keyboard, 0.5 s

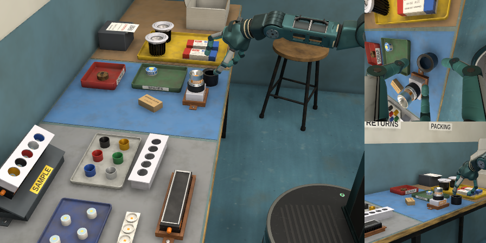R 120 651 1237, -45 87 21, 69 49 -54, 79, tips 0 -48 153, 42 24 153, -41 24 153. Base. Camera 736, 0 59 81, 100 0 0

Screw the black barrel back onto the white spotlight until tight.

> a11 f6 w5 k8 e12 l7 x21 thumb 0 7 0 index -6 -3 0 middle 6 -4 -1
